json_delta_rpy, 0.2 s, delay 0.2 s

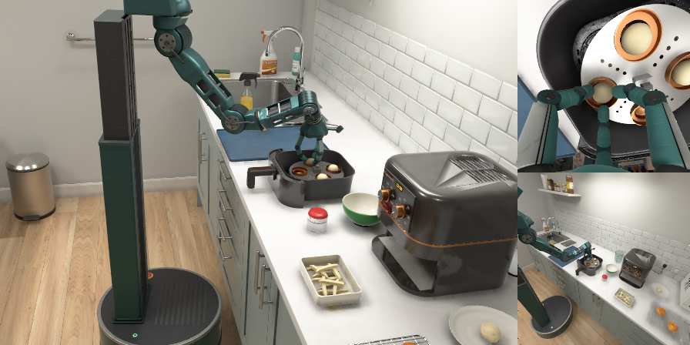R 577 -85 85, 0 0 -100, -58 -81 0, 31, tips 0 -25 151, 20 12 151, -20 12 151. Base. Camera 255 -1823 878, 7 90 -44, 100 -5 5

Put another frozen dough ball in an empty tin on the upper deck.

{"arm": {"position": {"x": -2.0, "y": 6.2, "z": 18.1}, "grip": 0.24}}
